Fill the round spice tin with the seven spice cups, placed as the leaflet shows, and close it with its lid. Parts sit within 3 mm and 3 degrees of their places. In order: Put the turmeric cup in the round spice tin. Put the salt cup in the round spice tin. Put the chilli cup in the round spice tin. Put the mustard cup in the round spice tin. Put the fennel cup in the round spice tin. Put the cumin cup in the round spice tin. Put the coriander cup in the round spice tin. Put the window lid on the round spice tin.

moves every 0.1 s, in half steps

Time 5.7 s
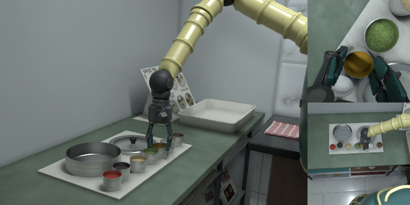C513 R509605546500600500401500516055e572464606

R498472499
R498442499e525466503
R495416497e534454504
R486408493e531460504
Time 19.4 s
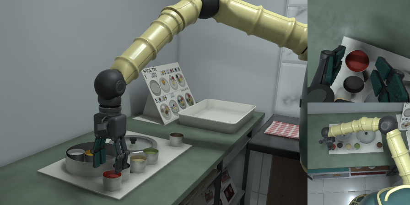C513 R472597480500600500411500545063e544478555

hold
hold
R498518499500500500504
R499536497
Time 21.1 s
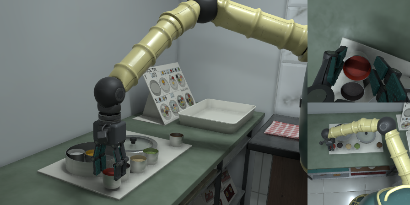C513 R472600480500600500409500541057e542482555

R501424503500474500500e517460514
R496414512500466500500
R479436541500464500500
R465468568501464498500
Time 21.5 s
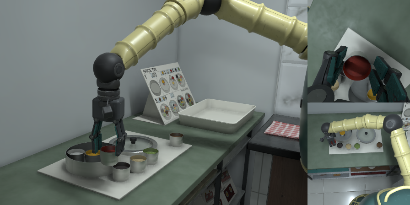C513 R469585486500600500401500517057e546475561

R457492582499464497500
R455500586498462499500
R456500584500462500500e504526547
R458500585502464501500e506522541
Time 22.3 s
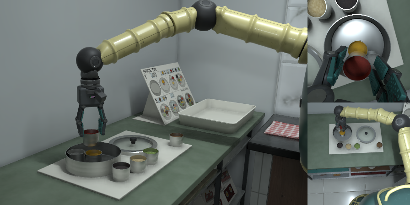C513 R451585521501600499407500464057e548489581

R471516560502472501500
R484522537502480501500
R493516514
hold
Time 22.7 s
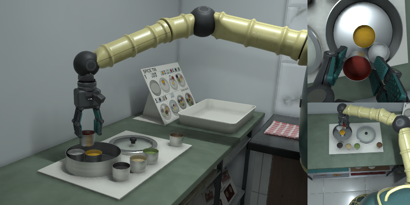C513 R446589531501600500414500449057e547495584

hold
R501498498500498500500
hold
hold
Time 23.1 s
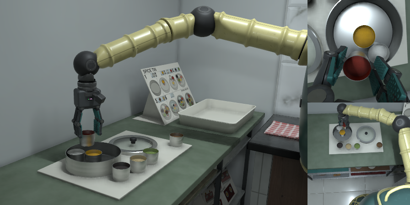C513 R446589531501600500414500449057e547495584

R503502502
R505508503
R503518502
R502528501
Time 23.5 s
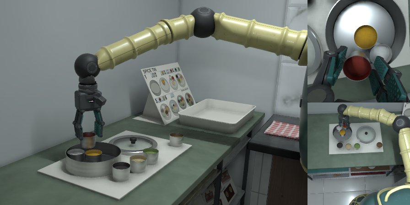C513 R447592531501600500414500449057e547496585

R501538498
R501544498
R501538498
R500524500
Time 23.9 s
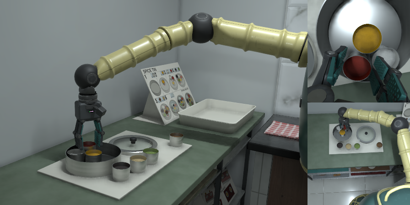C513 R447601531501600500414500449057e546501584

R500510500
hold
hold
R501500498500500500510
R501500498500500500506
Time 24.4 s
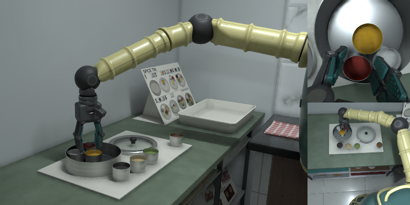C513 R447601531500600500414500449057e546502584

R500500500
hold
hold
hold
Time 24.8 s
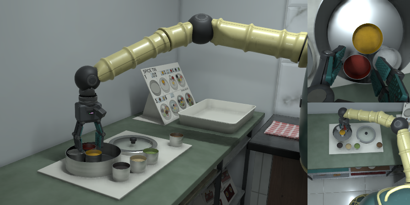C513 R447601531501600500414500449063e546502584

R505486496
R510462490500496500500
R527456472500490500500
R552470446500486500500e510456502
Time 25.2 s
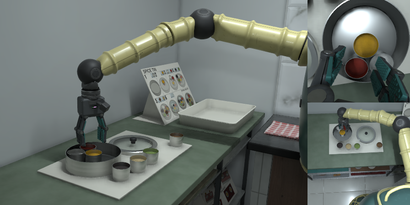C513 R450595528500600500416500446063e547497585

R567488427500484500500e509456497
R571496423500482500500
R572502424500482500500
R572502424498484499500
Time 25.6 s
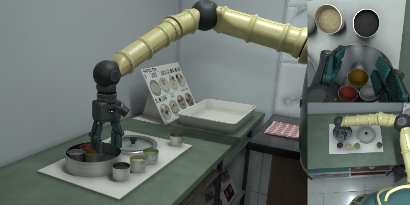C513 R465594512499600500424500435063e549489584

R567506432499486497500
R549512447499488497500
R530512464498492499500
R513506485
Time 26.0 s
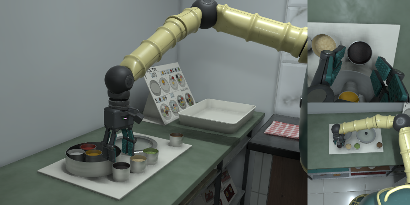C513 R476596500500600500430500429063e548487582

hold
hold
R500500500
R500504500500500500504
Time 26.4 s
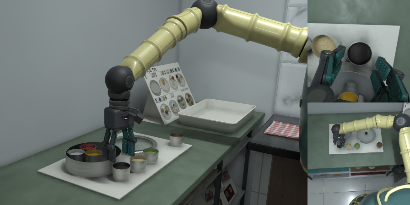C513 R476596500500600500430500429063e548487582

R502520501
R502536501
R500534500
R500524500
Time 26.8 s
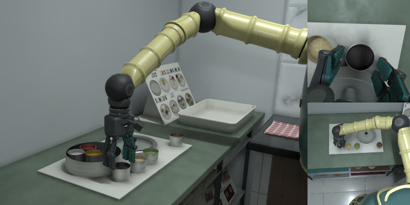C513 R477603500500600500430500429067e547491581

R502512501e497500493
hold
hold
hold
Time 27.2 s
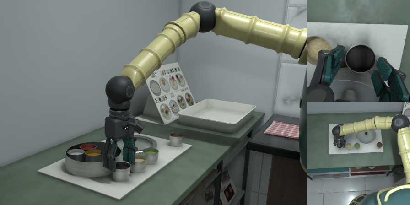C513 R477604500500600500430500429067e547491581

R500498500500500500483
hold
hold
hold
hold
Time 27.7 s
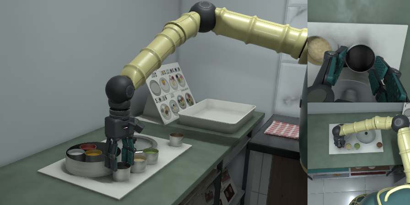C513 R477604500500600500430500429056e547491581

R500490500
R500480500500502500500
R500470500500514500500
R502462501500528500500
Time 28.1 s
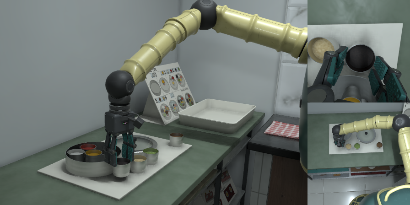C513 R477599500500600500425500434056e548488581

R503454502500536500500
R501450503501536498500
R492454504501536498500
R481458506500536500500
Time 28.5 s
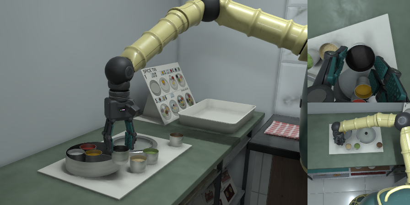C513 R476589501500600500409500458056e550481581

R469472510500534500500
R459482513500534500500
R456492514500536500500
R456498514502536501500
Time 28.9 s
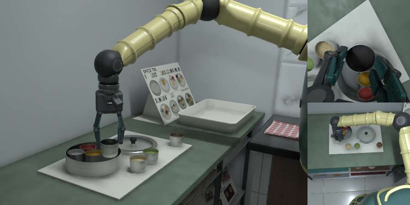C513 R467585504501600499401501484056e549480578

R455500512502536501500e490504476
R455500512502536501500e488506475
R455500512502534501500e489510478
R456502511499534502500e489512478
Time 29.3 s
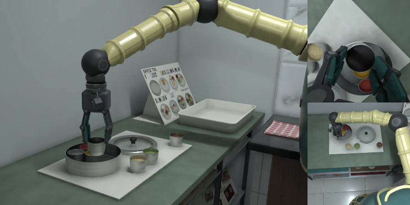C513 R457585507501600500401501511056e547482573

R458504512499536502500
R458504512502536501500
R464506509502536501500
R471510507502534501500
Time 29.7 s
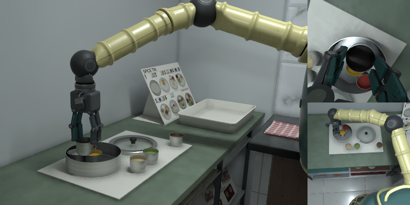C513 R448587509501600500407501538056e544486568

R483510503502526501500
R494510501500518500500
R499506502499512502500
R499502502
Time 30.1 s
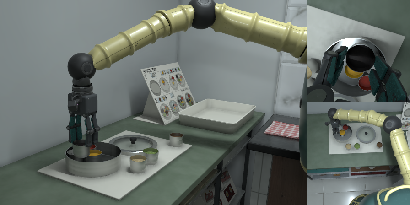C513 R447589510500600500413500549056e543487566

hold
hold
R501504498
R501508498
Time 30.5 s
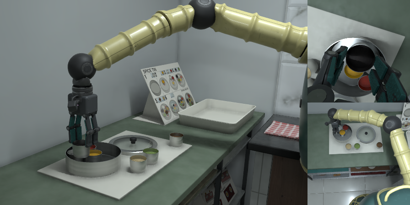C513 R447589510500600500413500549056e543488566

R500516500
R500526500
R500540500
R500548500
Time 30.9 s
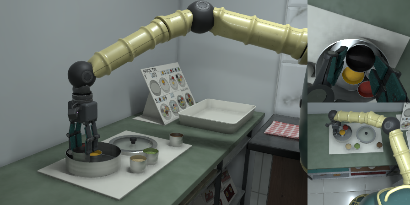C513 R446597510500600500413500549056e542491566

R503540499
R501524498
R501510498
hold
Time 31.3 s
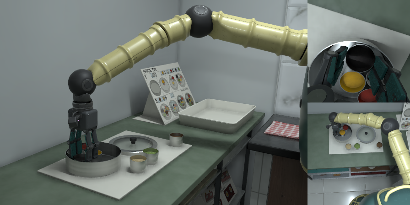C513 R447601509500600500413500549056e541495565

hold
hold
R500500500500500500510
R500500500500500500507
hold
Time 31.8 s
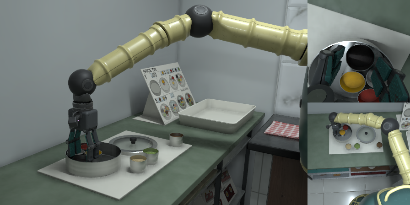C513 R447601510500600500413500549064e541495565

hold
R503488502500498500500
R508466503500492500500e508470506
R525456513500486500500
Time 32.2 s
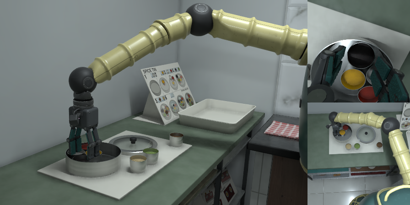C513 R447598510500600500412500547063e542492566

R557466527500480500500
R581484537500476500500
R588494542498476499500
R589498540499476497500
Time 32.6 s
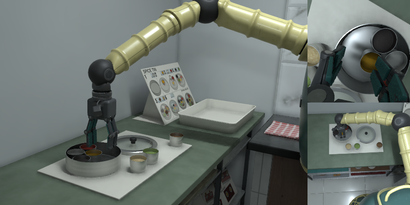C513 R460594516499600500406499533063e550481580

R587500539499476497500
R589500540501476498500e542466558
R591502541499476497500e543468557
R589502540499474497500
